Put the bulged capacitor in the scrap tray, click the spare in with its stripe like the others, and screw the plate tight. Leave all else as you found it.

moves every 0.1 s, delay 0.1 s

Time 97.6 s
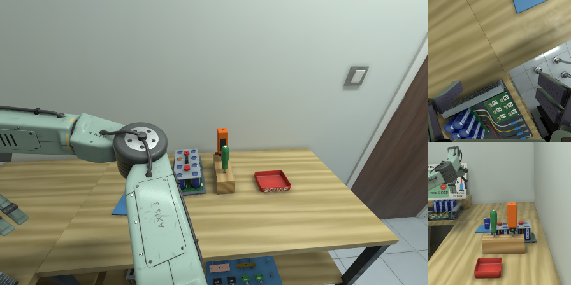C531 R375592316500600509591504459120e462554323

hold
B505498500
B516492500
B529485500
B536482500
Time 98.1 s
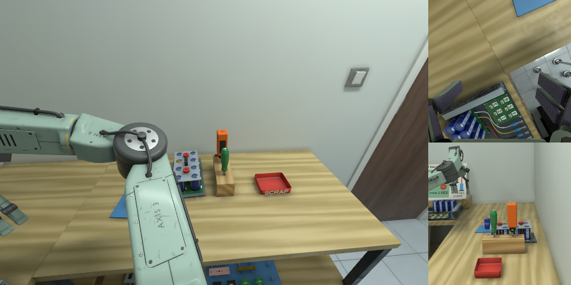C531 R375592316500600509591504459120e461554322

B532484499
B518491500
hold
hold
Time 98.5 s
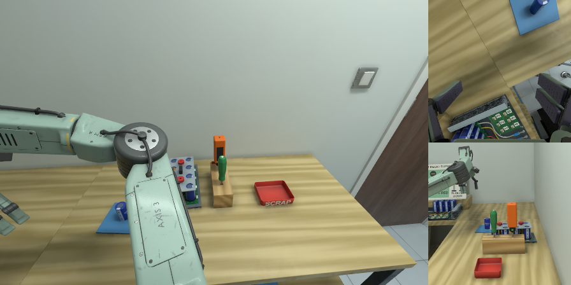C532 R375592316500600508591504459120e462554323

hold
hold
hold
hold
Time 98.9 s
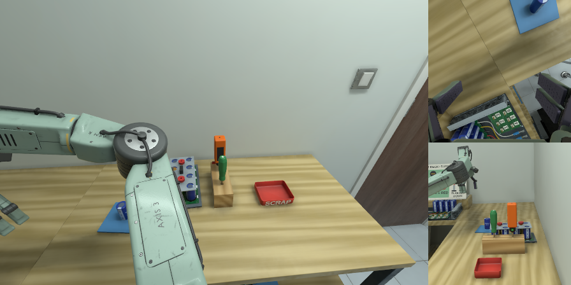C531 R375592316500600509591504459120e462554323

R517500512504520503500
R534500524507541507500e542489509
R542500529508549510500e551486508
R542500529507549511500e550487504
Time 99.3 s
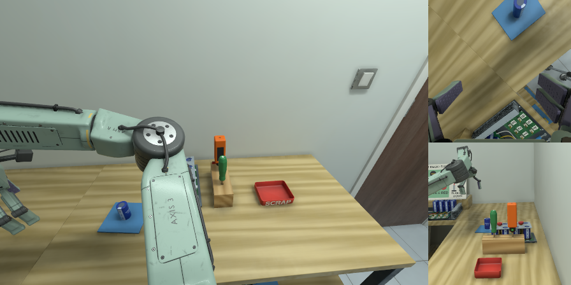C531 R384592323498599516568513428120e470552325

R540500528507548513500e547497505
R539500527506546514500e543506506
R541500529506547516500
R540500528506546517500
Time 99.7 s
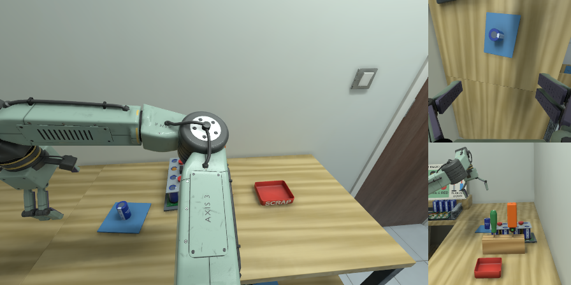C531 R402592335494595530500530405120e491550327

R540500528505545518500e546498494
R540500528504544520500e546500492
R541500528504545522500e544516497
R541500527504544524500e541525498
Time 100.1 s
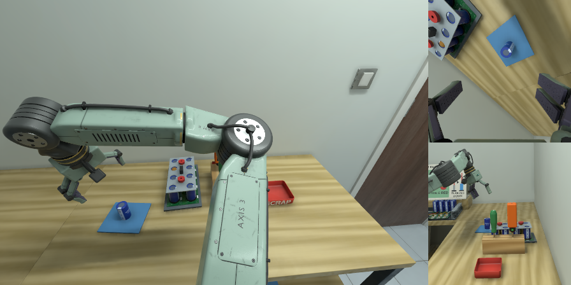C531 R420592347491590542433526431120e512550325

R540500529504543525500e544521493
R539500528504541526500
R541500528503542528500
R540500527503539529500
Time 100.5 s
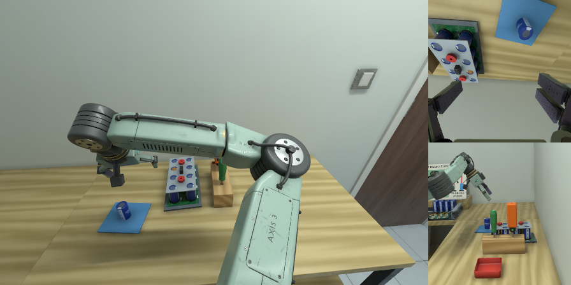C531 R438592359488583555401494488120e531560322

R541500528503539531500e537526484
R540500527502537531500e534527483
R540499528502536533500e531534483
R540500528502535535500e527540483
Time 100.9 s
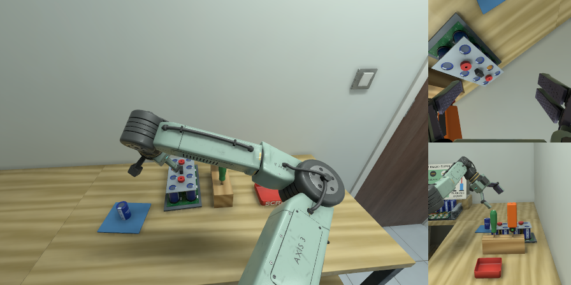C531 R455592370486575565423450540120e547572315

R540500528502535536500e524544483
R537500526501531534500
R523500516501518521500e509526490
R508500505501506507500e504505495
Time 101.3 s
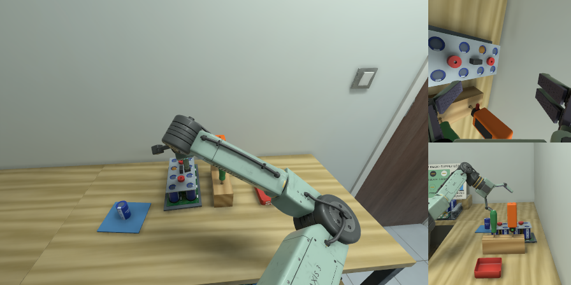C531 R472592382484565574482424563120e557590308

Re501499499
R499501500500500499500
hold
R499501499498501500460
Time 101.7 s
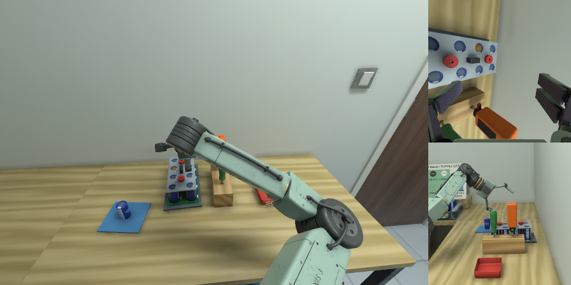C531 R473591382484564575485423562120e558592306

R498507497490504502460
R496513495481507503460
R495516493476509503460e481487518
R495516492475510502460e480487519
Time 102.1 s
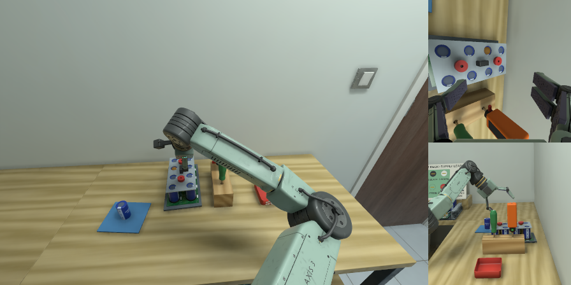C531 R471595380487577563493436577104e555590310

R495516492475511501460
R494516493476512500460e482475513
R495516493477512499460e487464507
R496514492477513498500e485463506
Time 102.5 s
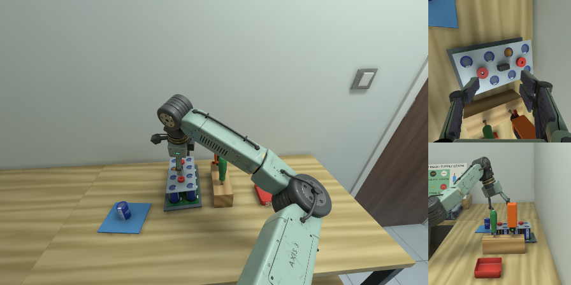C531 R469603377493594532509468594068e546584317

R495514493477513497500e480469508
R496513494479512497500e479474508
R498508496487507498500e487484504
hold
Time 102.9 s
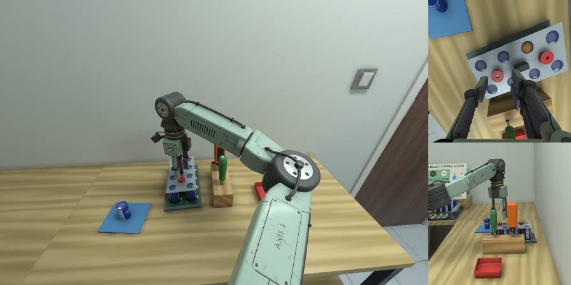C531 R467609374500600500526500596042e537568321

hold
hold
R500510500e503499498
R500519500e504496497
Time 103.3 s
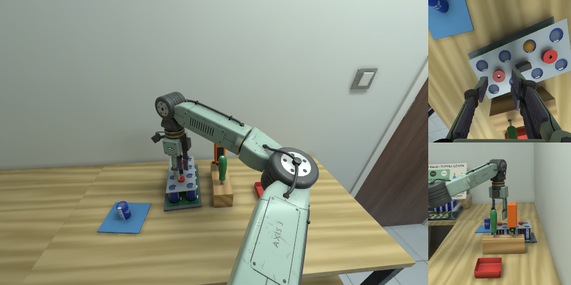C531 R467609374500600500526500597042e537568321

R500519500e503498498
R500514500e503504499
R500513500e502506500
R500506501
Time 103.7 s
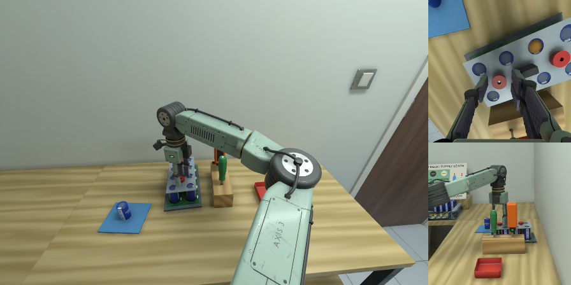C531 R467617374500600500526500597041e539569320

hold
hold
R500501500500501500476
hold
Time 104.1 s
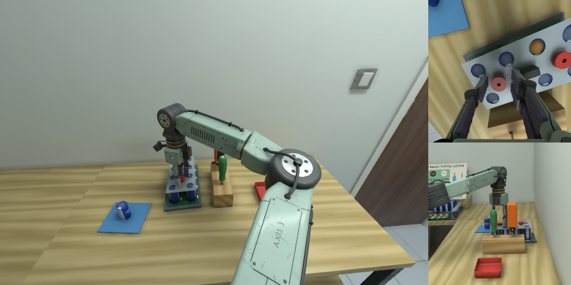C531 R467618374500600500526500596041e539569320

R500500500
hold
hold
hold
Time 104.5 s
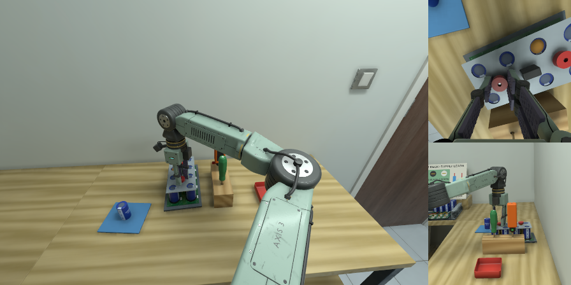C531 R467618374500600500527500596027e539569320

hold
hold
R500499501500496500500
R500499501500477500500
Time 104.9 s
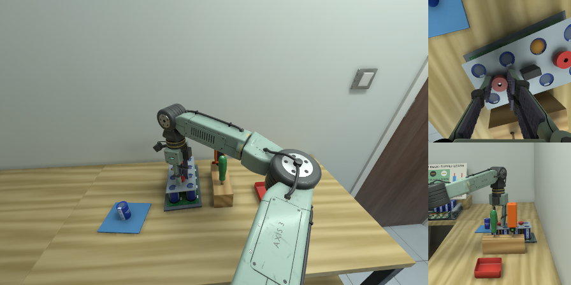C531 R467618374500600500526500597026e539569320

R500499501500457500500e499506502
R500499502500447500500
R500499502500444500500e499506502
R500499502500445500500
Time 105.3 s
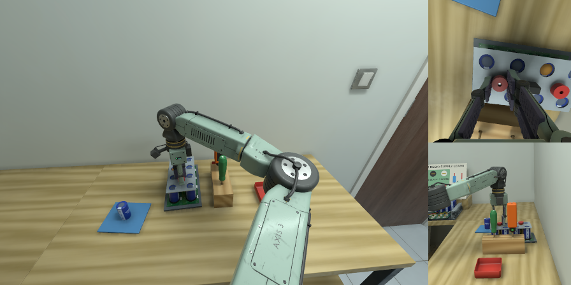C531 R467618374500600500464500593026e539572321

R500499502500446500500e500506501
R500499502500446500500
R500499502500445500500e498504502
R500499502500444500500e499491499
